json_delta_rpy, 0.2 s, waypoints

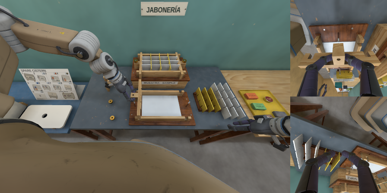R 331 -364 132, 28 19 -94, -58 82 0, 16, tips 0 -16 146, 0 16 147. L 355 157 151, 10 -40 -91, 97 25 -1, 23, tips 0 20 145, 0 -20 145. Base. Head 15 57. Camera 84 16 604, 52 14 -84, 26 -97 0

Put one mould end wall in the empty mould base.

{"right": {"position": {"x": -0.2, "y": 0.5, "z": 0.2}, "rotation": {"roll": -0.1, "pitch": 0.0, "yaw": 0.0}, "grip": 0.12, "thumb": {"thumb_x": 0.0, "thumb_y": 0.1, "thumb_z": 0.1}, "index": {"index_x": 0.0, "index_y": -0.4, "index_z": 0.1}}, "left": {"position": {"x": -0.3, "y": 1.2, "z": -14.5}, "rotation": {"roll": -0.2, "pitch": -0.1, "yaw": 0.0}, "grip": 0.07, "thumb": {"thumb_x": 0.0, "thumb_y": -26.0, "thumb_z": -11.8}, "index": {"index_x": 0.0, "index_y": 36.1, "index_z": -19.7}}, "base": {"forward": 0.0, "left": -0.1, "turn_left": 0.0}}
